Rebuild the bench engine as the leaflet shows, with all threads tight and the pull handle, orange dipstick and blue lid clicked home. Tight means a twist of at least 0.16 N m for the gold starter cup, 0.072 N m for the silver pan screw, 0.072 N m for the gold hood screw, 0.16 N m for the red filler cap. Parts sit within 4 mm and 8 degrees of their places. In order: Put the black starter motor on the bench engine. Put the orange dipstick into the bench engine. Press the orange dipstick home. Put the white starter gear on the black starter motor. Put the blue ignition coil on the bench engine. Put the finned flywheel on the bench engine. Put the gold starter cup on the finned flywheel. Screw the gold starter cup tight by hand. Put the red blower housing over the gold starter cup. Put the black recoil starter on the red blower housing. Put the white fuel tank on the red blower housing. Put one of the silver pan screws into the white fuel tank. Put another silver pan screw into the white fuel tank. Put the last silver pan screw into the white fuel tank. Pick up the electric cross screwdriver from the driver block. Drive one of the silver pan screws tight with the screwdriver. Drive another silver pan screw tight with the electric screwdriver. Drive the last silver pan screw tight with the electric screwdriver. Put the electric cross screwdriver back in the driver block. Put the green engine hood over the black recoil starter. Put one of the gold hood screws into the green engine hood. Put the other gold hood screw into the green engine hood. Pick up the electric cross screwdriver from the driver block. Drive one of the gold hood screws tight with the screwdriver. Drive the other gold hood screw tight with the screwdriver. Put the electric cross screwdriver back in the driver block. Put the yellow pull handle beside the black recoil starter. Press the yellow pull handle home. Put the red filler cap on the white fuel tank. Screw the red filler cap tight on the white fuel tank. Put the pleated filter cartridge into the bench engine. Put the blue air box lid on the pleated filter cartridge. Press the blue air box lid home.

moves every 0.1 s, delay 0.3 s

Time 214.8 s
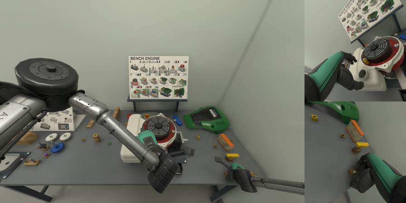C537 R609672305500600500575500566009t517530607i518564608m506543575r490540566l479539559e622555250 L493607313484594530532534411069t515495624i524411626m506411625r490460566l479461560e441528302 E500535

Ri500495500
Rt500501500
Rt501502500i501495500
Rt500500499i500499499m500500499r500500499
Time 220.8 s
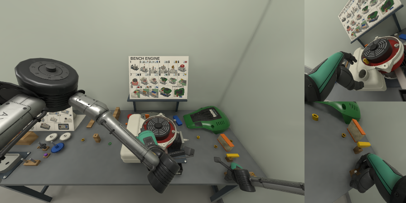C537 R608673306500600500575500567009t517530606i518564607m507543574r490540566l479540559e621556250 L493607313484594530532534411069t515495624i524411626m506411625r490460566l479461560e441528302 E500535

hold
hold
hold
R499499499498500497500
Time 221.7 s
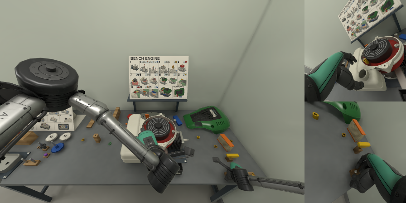C537 R608673305503600498575499567009t517530606i517565608m507543574r490540566l479540559e621557251 L493607313484594530532534411069t515495624i524411626m506411625r490460566l479461560e441528302 E500535

R499498500496500494500
R499498500498500496500
R499499500499500498500
hold
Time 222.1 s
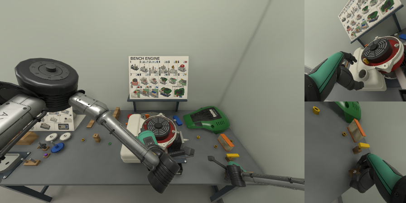C537 R608672305513599491574496567009t517530606i517565608m507543574r490540566l479540559e619558254 L493607313484594530532534411069t515495624i524411626m506411625r490460566l479461560e441528302 E500535

hold
Rt500503500i500497500
Rt501505500i501495500
Ri501495500
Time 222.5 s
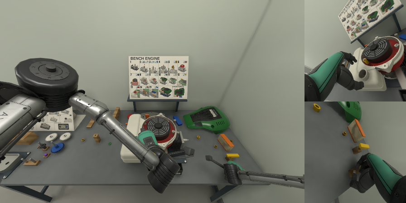C537 R608671305517598489574495567009t517530606i517565608m507543574r490540566l479540559e619559256 L493607313484594530532534411069t515495624i524411626m506411625r490460566l479461560e441528302 E500535

Rt500503500i501494500
Ri501495500
Rt500501500i501495500
Rt500502500i500494499
Rt500498500i499499499
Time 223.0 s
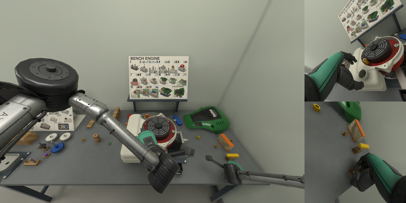C537 R608671305517598489574495567003t518534606i518560608m507543574r490540566l479540559e619559256 L493607313484594530532534411069t515495624i524411626m506411625r490460566l479461560e441528302 E500535

Rt500500499i500499499m500500498r500500499l500500499
Rr500500498
Rt500502499i500498499m500500497l500500498
Rr500501498
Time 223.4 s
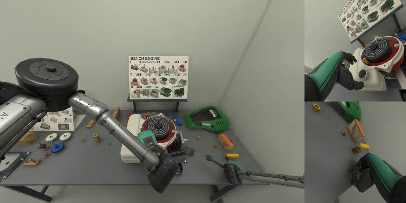C537 R608671305517598489574495567000t517535607i519555608m507543574r490540566l479540559e619559256 L493607313484594530532534411069t515495624i524411626m506411625r490460566l479461560e441528302 E500535

Rm500500498
R500499500
R500497500
R500494500
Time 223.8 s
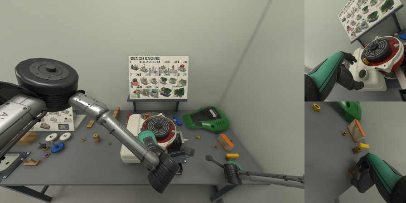C537 R608671305517598489574495567000t517535606i519555608m507543572r490540564l479540558e619559256 L493607313484594530532534411069t515495624i524411626m506411625r490460566l479461560e441528302 E500535

R499492501
R499491501i500498500
R499490500
R500489500
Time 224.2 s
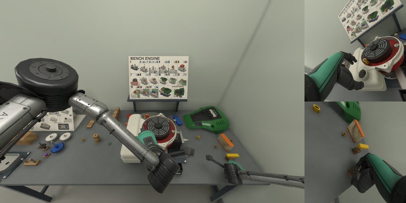C537 R608671305517598489574495567000t517535606i519554608m507543570r490541563l479540557e619558255 L493607313484594530532534411069t515495624i524411626m506411625r490460566l479461560e441528302 E500535

R500486500
R497482502
R488475507500497501500
R477469514501494502500
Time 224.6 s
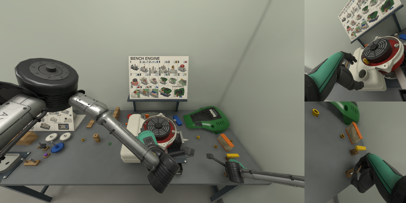C537 R608666305517598489574495567000t517535606i519554608m507543570r490541563l479540557e620556253 L493607313484594530532534411069t515495624i524411626m506411625r490460566l479461560e441528302 E500535

R469468517501491503500
R466470518502489503500e501491503
R464472518502487503500
R463473518501487504500
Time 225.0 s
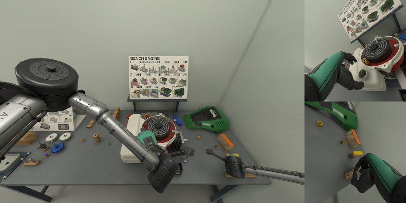C537 R603656308516598490571495570000t517535606i519554608m507543570r490541563l479540557e622552251 L493607313484594530532534411069t515495624i524411626m506411625r490460566l479461560e441528302 E500535

R463474518501487504500
R463474519501488504500
R462474519501488504500
R462475518501487504500
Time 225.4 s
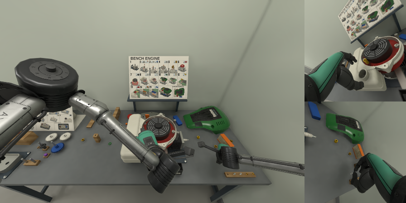C537 R590645315514599495560496580000t517535606i519554608m507543570r490541563l479540557e622549252 L493607313484594530532534411069t515495624i524411626m506411625r490460566l479461560e441528302 E500535

R462475518501487505500
R462475519500488505500e493495517
R462476519500488504500e490494521
R461476519500489504500t501502500i501498498e489494522
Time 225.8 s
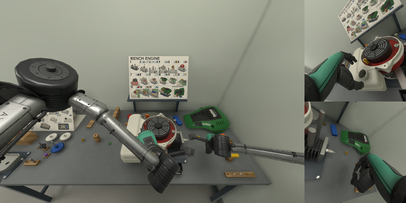C537 R572633324508600498542498591000t517535606i519554608m507543570r490541563l479540557e621549257 L493607313484594530532534411069t515495624i524411626m506411625r490460566l479461560e441528302 E500535

R461476519500491503500e486494525
R461476519500494502500
R460477519
R461479518
